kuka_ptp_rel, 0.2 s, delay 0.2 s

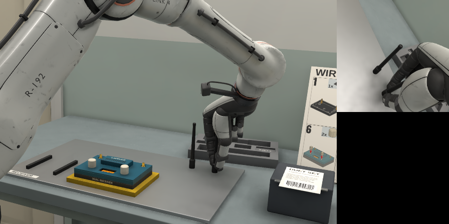R joints 32 33 81 23 65 -103, 681 -241 38, -1 0 -100, 85 53 -1, 0, tips 21 50 176, 23 80 178, 9 62 97, -14 57 86, -30 57 77. Torso joints 371. Base. Camera -298 -369 396, 94 25 -24, 26 -96 4

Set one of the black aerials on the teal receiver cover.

PTP_REL {A1 0.02, A2 -0.59, A3 -0.16, A4 -0.53, A5 0.68, A6 0.34}
SET_middle({middle_x 0.1, middle_y 0.2, middle_z -3.3})
SET_ring({ring_x -0.9, ring_y 0.7, ring_z -2.2})
SET_little({little_x -0.5, little_y 1.0, little_z -2.7})
